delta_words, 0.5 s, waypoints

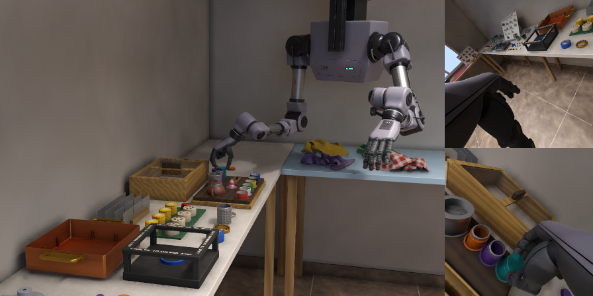R 0 550 2258, 0 100 0, -100 0 6, 30, tips 17 23 124, 22 69 125, 5 67 125, -12 43 55, -28 40 51. L 489 382 1634, 0 100 0, 65 0 76, 96, tips 15 12 123, 26 -105 124, 5 -106 125, -16 -106 122, -40 -102 103. Base. Camera 628, 0 20 98, 100 0 0

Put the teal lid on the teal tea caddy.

R right 1 down 5 tipaway 0 close 15t503537486i498480493m500482492r500500500l500500500 L right 0 B500500500
